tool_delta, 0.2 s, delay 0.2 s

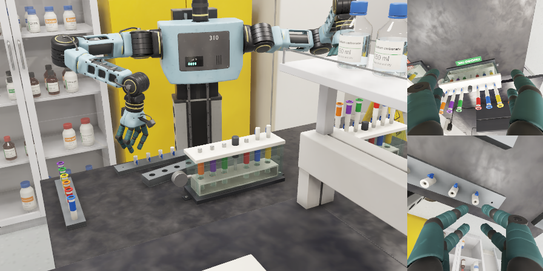R -258 534 1244, -16 99 6, -60 -5 -80, 20, tips 18 -18 131, 19 18 131, -19 17 131, -19 -17 131. L 489 322 1381, 5 97 -26, 98 0 18, 112, tips 19 66 131, 19 -66 131, -19 -66 131, -19 66 131. Base. Camera 615, -1 38 93, 100 3 0

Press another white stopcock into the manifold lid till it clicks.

R498500504500500502499t500500500i500500500m500500500r500501500 L500501501 B500500500
